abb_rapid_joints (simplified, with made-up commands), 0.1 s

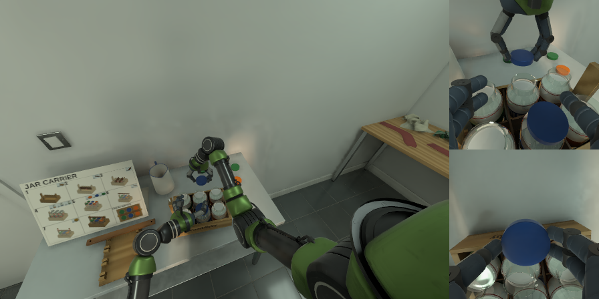R joints -6 33 85 38 -99 119, 658 -98 141, 3 0 -100, -20 -98 -1, 51, tips 0 -34 145, 12 34 147, -12 34 147. L joints -16 -9 121 59 -67 48, 526 -32 170, 80 -46 -37, -50 -87 0, 86, tips 0 52 145, 12 -51 146, -12 -51 147. Torso joints 634. Base. Head -20 41. Camera 113 -29 808, 71 -26 -66, -34 -94 0
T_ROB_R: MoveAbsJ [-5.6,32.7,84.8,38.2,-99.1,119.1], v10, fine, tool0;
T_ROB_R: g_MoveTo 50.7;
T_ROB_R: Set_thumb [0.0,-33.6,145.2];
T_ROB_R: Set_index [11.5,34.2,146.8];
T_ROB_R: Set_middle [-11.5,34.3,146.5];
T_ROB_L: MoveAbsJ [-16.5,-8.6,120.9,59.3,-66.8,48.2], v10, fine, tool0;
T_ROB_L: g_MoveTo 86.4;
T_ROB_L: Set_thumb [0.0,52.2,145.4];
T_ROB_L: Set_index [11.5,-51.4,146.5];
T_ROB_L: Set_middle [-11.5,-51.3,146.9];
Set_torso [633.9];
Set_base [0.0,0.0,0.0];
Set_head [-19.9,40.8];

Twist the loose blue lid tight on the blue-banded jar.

T_ROB_R: MoveAbsJ [-8.6,28.9,95.3,41.0,-108.2,119.5], v500, fine, tool0;
T_ROB_R: g_MoveTo 35.7;
T_ROB_R: Set_thumb [0.0,-22.9,143.2];
T_ROB_R: Set_index [11.5,24.5,145.5];
T_ROB_R: Set_middle [-11.5,25.8,145.4];
T_ROB_L: MoveAbsJ [-16.4,-8.7,120.9,59.3,-66.8,48.1], v10, fine, tool0;
T_ROB_L: g_MoveTo 86.3;
T_ROB_L: Set_thumb [0.0,52.4,145.4];
T_ROB_L: Set_index [11.5,-51.4,146.4];
T_ROB_L: Set_middle [-11.5,-50.6,146.9];
Set_base [0.1,-0.1,0.0];
